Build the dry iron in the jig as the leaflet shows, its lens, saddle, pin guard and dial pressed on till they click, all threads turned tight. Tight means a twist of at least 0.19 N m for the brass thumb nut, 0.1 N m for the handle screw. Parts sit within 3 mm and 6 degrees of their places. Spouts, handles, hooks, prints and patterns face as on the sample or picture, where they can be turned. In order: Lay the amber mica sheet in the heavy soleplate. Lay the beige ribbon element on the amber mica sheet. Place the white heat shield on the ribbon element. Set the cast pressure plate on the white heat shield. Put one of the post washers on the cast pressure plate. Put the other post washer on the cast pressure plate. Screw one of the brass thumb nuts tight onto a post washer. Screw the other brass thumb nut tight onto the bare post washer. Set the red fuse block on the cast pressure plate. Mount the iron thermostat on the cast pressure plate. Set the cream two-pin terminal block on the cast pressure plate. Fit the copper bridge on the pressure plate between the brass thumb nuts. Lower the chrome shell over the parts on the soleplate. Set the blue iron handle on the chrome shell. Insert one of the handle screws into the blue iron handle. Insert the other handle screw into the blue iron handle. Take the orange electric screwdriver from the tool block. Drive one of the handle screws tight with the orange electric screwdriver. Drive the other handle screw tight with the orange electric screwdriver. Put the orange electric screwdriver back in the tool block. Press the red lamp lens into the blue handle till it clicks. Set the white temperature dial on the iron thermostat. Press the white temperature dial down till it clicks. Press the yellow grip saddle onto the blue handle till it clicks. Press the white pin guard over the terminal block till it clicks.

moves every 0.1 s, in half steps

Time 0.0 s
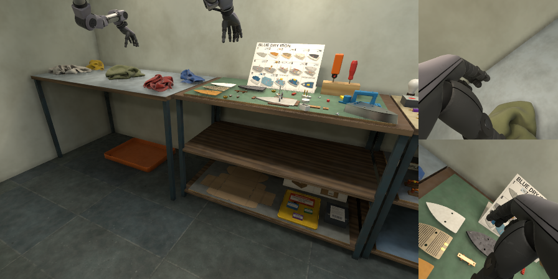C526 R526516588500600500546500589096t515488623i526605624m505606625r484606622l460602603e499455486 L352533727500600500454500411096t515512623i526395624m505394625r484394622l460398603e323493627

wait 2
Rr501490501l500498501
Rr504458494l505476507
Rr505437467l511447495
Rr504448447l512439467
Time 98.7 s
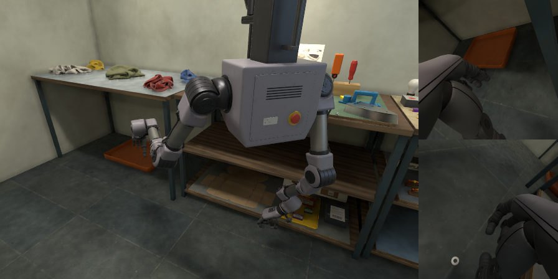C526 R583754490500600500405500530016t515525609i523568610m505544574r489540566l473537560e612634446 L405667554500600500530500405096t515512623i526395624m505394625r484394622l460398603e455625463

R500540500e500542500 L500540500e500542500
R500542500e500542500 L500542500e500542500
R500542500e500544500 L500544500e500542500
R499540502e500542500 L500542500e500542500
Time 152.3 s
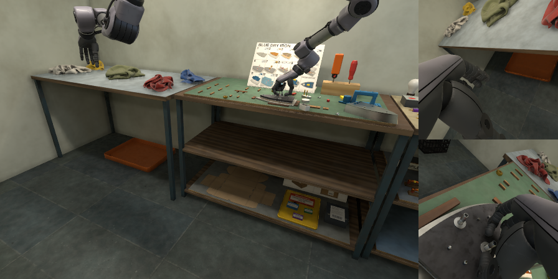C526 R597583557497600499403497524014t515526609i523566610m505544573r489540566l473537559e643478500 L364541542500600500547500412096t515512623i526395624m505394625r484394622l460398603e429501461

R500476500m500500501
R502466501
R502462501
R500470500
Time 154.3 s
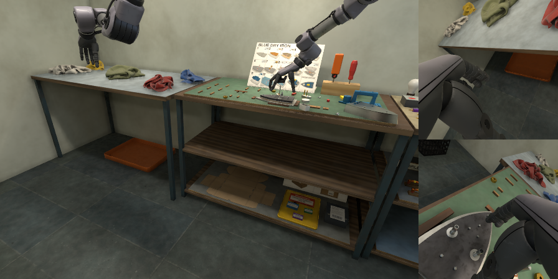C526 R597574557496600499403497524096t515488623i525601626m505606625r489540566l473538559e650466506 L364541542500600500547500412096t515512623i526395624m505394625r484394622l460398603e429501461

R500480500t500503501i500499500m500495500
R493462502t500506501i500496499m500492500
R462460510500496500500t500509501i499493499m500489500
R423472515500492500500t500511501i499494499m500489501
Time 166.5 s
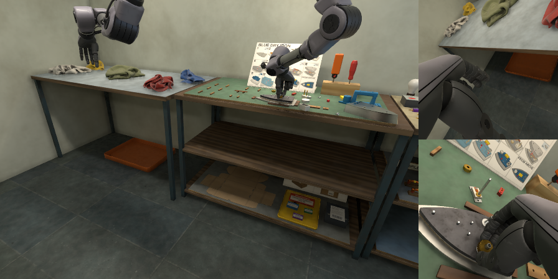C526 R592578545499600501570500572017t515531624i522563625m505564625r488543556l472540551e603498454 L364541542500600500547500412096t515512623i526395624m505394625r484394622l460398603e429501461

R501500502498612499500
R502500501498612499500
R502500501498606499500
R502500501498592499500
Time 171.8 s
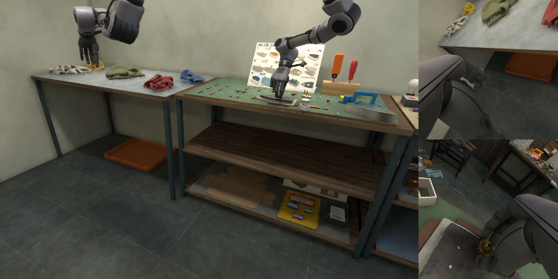C526 R593579545500600500447500415024t515528624i522567625m505566625r489540566l473538559e630493501 L364541542500600500547500412096t515512623i526395624m505394625r484394622l460398603e429501461

Rt500505500i500495500m500496500
Rt501500500i500495500m500501500
R502500501t500502500i500499500m500498500
Rt501507498i500498499m500495498r500500499l500500499
Rt501511497i500496499m500493498r500500497l500500497
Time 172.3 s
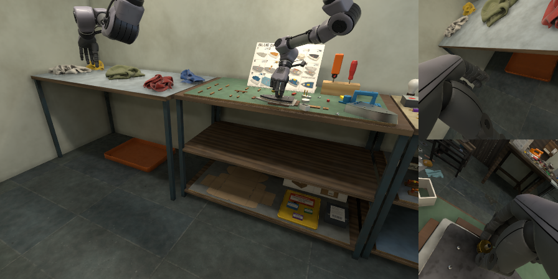C526 R593579544500600500447500415019t515529625i522563625m505564626r489540566l473538559e630493501 L364541542500600500547500412096t515512623i526395624m505394625r484394622l460398603e429501461

R502500501500516500500i500496499
R500500500500540500500t501510497i500495498m500493497r500500497
R501500498500568500500r500500497l500500498
R501500498500592500500t501511497i500495498m500492497l500500498
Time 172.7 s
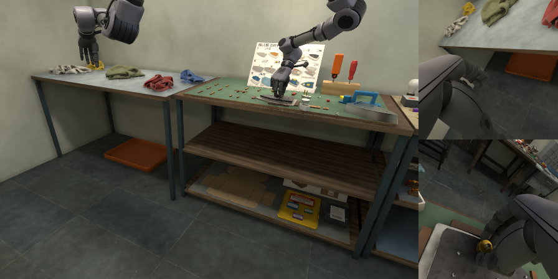C526 R593579544501600500426501432017t515530624i522563625m505563625r489540562l473538556e635488501 L364541542500600500547500412096t515512623i526395624m505394625r484394622l460398603e429501461

R501500498502606501500t502513497i500494499r500500497l500500498
R501500498501610502500t502514496m500492497r500501497l500501498
R501500498501606502500l500501498
R501500498502604501500m500491497r500501497l500501498
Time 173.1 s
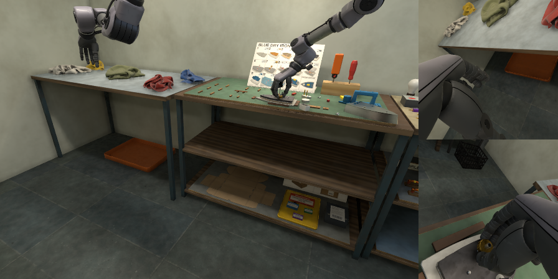C526 R592579544501600500400501502017t514531624i522563625m505563625r488541558l473539553e646474496 L364541542500600500547500412096t515512623i526395624m505394625r484394622l460398603e429501461

R501500498502596501500i499493498r500501498l500501498
R501500498502586501500
R500500500502582501500
R500500500502576501500
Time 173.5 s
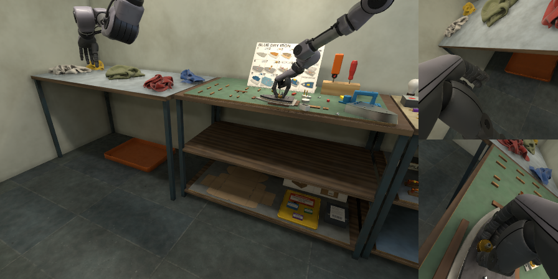C526 R592579544500600500421500561017t515531624i522563626m505563626r488542556l472540552e641477477 L364541542500600500547500412096t515512623i526395624m505394625r484394622l460398603e429501461

R500500500502576501500
R498500499502574499500
R498500499502576499500
R498500499500578500500
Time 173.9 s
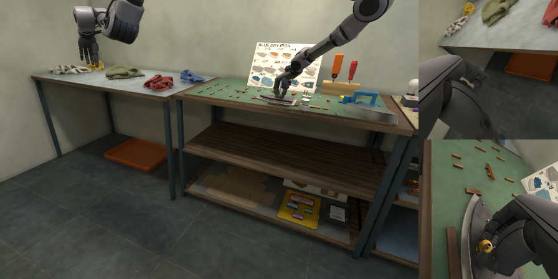C526 R592579544500600500463500593016t515531624i522563626m505563626r488542556l472540552e628484461 L364541542500600500547500412096t515512623i526395624m505394625r484394622l460398603e429501461

R498500499500584500500
R499500502500592500500t502512497m500492497r500501499l500501499
R499500502501602498500t502513496
R499500502501608498500
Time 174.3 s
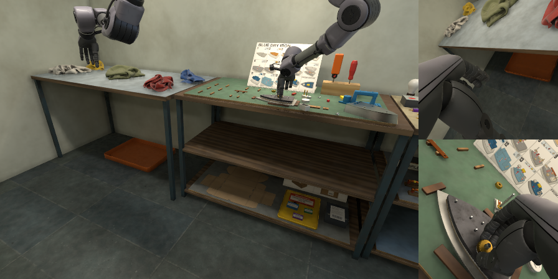C526 R592579544500600500528500596017t515531624i522563625m505562626r488543556l472540551e613492454 L364541542500600500547500412096t515512623i526395624m505394625r484394622l460398603e429501461

R499500502500608500500m500492497
R499500502500608500500
R499500502500606500500
R499500502498608499500
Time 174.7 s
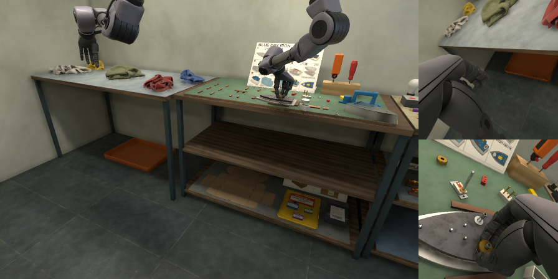C526 R592579545499600501587500548017t515531624i522562625m505562626r488543555l472541551e595503459 L364541542500600500547500412096t515512623i526395624m505394625r484394622l460398603e429501461

R499500502498606499500
R499500502498592499500
R499500502498570499500
R499500502498540501500
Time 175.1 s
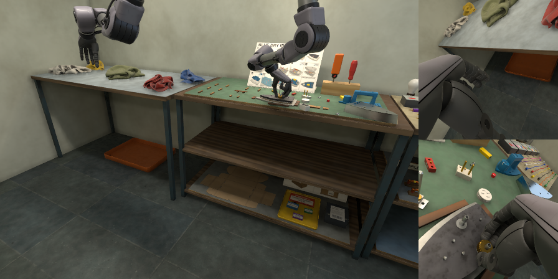C526 R592579545500600502599500486017t514531624i522562625m505562626r488543555l472541551e589510472 L364541542500600500547500412096t515512623i526395624m505394625r484394622l460398603e429501461

R500500500498516501500
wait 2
Rt501509498i500496499m500495498
Rt500503499i500499499m500498499
Rt500499500i500501500m500501500
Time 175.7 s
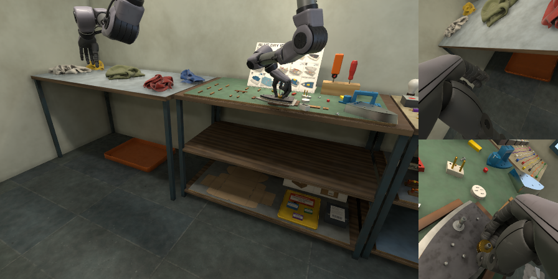C526 R592579545500600501598500479018t514530624i522563625m505563626r488543555l472541551e589511474 L364541542500600500547500412096t515512623i526395624m505394625r484394622l460398603e429501461

hold
Rt500499500i500501500m500501500
Ri500501500m500501500
Rt500497500i500503500m500503500
Rt500495500i501506500m500507500r500499503l500499502
Ri500504500m500505499r500498506l501498505
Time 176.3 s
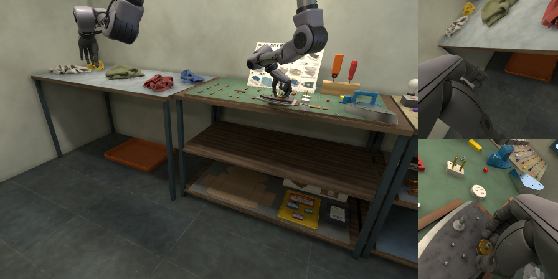C526 R592579545500600501598500479028t514525624i522568625m505569626r488542557l472540552e589511474 L364541542500600500547500412096t515512623i526395624m505394625r484394622l460398603e429501461

Rt501498500r500497507l501498506
R500500500500496500500r500498506l500498506
R498500501500474500500m500499500r500499505
R498500499500448500500
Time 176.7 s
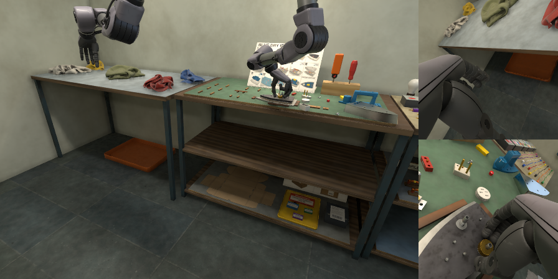C526 R592579545500600500600500491030t515524624i522569625m505570625r489540565l473538558e589510472 L364541542500600500547500412096t515512623i526395624m505394625r484394622l460398603e429501461

R499500496500422500500l500500501
R499500496500402500500l500500501
R499500498501392498500
R501500498502390499500
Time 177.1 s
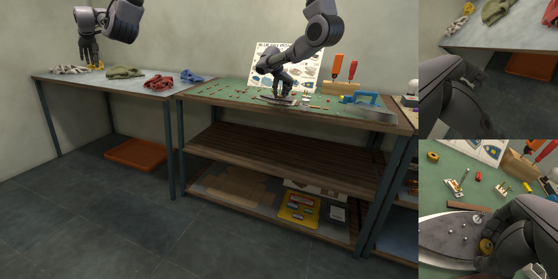C526 R592579545500600499588500548030t515524624i522569625m505569625r489540566l473538559e594504459 L364541542500600500547500412096t515512623i526395624m505394625r484394622l460398603e429501461

R501500496502390501500
R501498496501392502500
R501498498501392502500
R502498499501394502500
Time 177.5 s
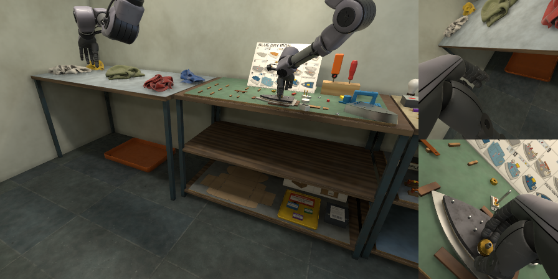C526 R592579544501600500518500598030t515524624i522569625m505569625r489540566l473538559e612493454 L364541542500600500547500412096t515512623i526395624m505394625r484394622l460398603e429501461

R503500497499404502500
R502500499499414502500
R502498501501420502500
R504498501502424501500
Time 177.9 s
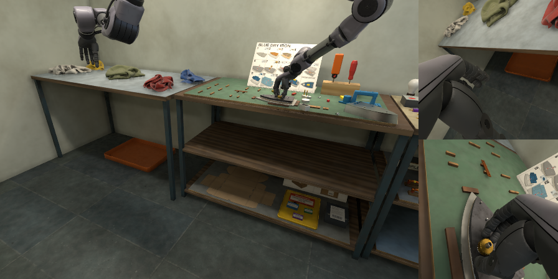C526 R592579544500600501457499590030t515524624i522569625m505569625r489540566l473538559e628484461 L364541542500600500547500412096t515512623i526395624m505394625r484394622l460398603e429501461

R504500501500426500500
R502500501498424499500
R502500501498424499500
R502500501500422500500
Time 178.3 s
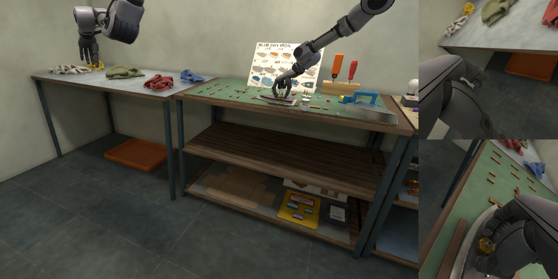C526 R593579544500600501417500555030t515524624i522569625m505569625r489540566l473538559e641477476 L364541542500600500547500412096t515512623i526395624m505394625r484394622l460398603e429501461

R500500500498418499500
R500498500498410499500
R499498502498402501500
R499498502498396501500
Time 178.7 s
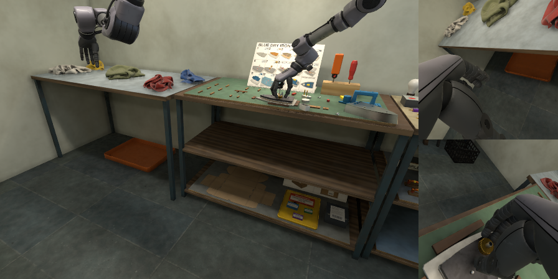C526 R593579544500600502400500491030t515524624i522569625m505569625r489540566l473538559e646474495 L365541542500600500547500412096t515512623i526395624m505394625r484394622l460398603e429501461

R499498502498394499500
R499500502498394499500
R501500502497398497500
R499500502497414497500
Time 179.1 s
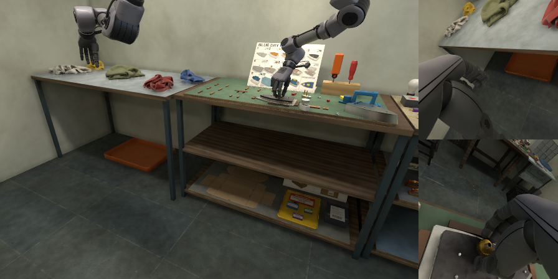C526 R593579545499600501432501427030t515524624i522569625m505569625r489540566l473538559e636487501 L364541542500600500547500412096t515512623i526395624m505394625r484394622l460398603e429501461

R500500500499440498500
R501502498499472498500
hold
hold
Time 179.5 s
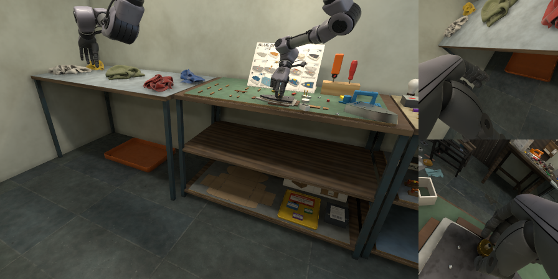C526 R593579544500600501447500415030t515524624i522569625m505569625r489540566l473538559e630493501 L364541542500600500547500412096t515512623i526395624m505394625r484394622l460398603e429501461

Rt500503500i500497500m500497500
Rt500505500i500495500m500494500
Rt500505500i499495500m500495500
Rt500505500i499494500m500495500
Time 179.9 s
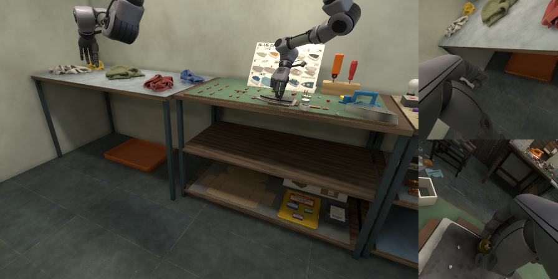C526 R593579544500600501447501415021t515528624i522565625m505565625r489540566l473538559e630493501 L364541542500600500547500412096t515512623i526395624m505394625r484394622l460398603e429501461

Rt500504500i499495500m500501500
Rt500501499i500499499m500499499
Rt500506498i500497499m500496499r500500499l500500499
Rt501509497i500496498m500494498r500500497l500500497
R500500500500512500500t501508498m500496499
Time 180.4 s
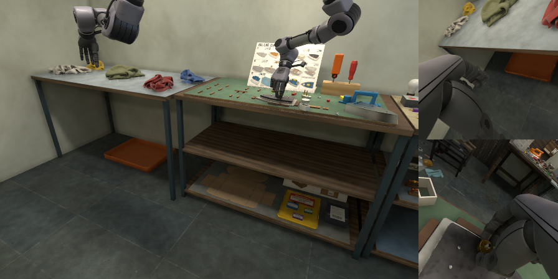C526 R593579544500600501446501416018t515530624i522563625m505563625r489540564l473538558e630494501 L364541542500600500547500412096t515512623i526395624m505394625r484394622l460398603e429501461

R500500500500536500500t501509498i500495499m500496499r500500497
R500500500500564500500r500500497l500500498
R501500498500588500500m500496498l500500498
R501500498499600502500t501510497i500495498m500495498r500500497l500500498
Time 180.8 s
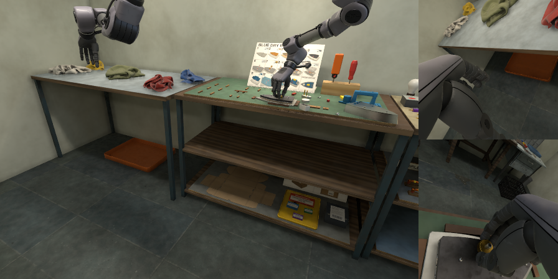C526 R593579544501600500412501452017t515531624i522563625m505563625r489540561l473538555e638485501 L364541542500600500547500412096t515512623i526395624m505394625r484394622l460398603e429501461

R501500498501606502500t501511497i500494498r500501497l500501498
R501500498502606501500t502512497m500494498l500501498
R501500498502604501500r500501498l500501498
R500500500502598501500i499493498m500493497r500501498l500501498
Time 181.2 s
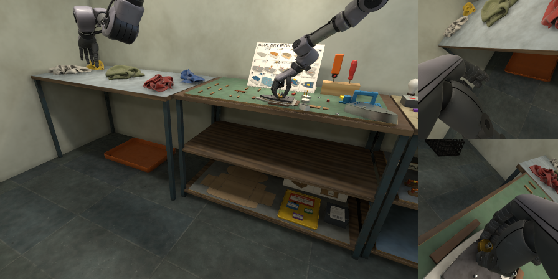C526 R592579544500600500403500525017t515532624i522563625m505564625r488541557l473539553e646474493 L364541542500600500547500412096t515512623i526395624m505394625r484394622l460398603e429501461

R500500500502588501500
R498500499502582501500
R500500500502578501500r500502499l500501499
R500500500502576499500
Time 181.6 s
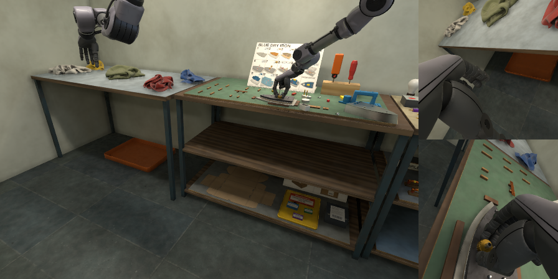C526 R592579544499600499433500574017t516532624i522563625m505563625r488543556l472540551e639479473 L364541542500600500547500412096t515512623i526395624m505394625r484394622l460398603e429501461

R498500499502576499500
R498500499502576499500
R498500499502578499500
R499500502501580498500
